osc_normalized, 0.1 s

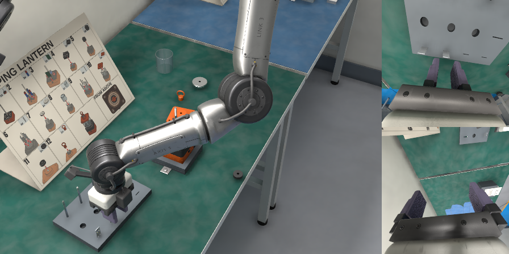R 576 -150 359, 0 0 -100, 0 100 0, 94. L 461 81 67, 0 0 -100, -100 9 0, 28. Base. Camera 1008 584 1046, -63 -34 -70, -47 88 -1

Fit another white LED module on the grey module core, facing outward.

[0.000, 0.000, 0.000, 0.000, 0.000, 0.000, -1.00, 0.000, 0.000, -0.016, 0.000, 0.000, 0.000, 0.41, 0.000, 0.000, 0.000]
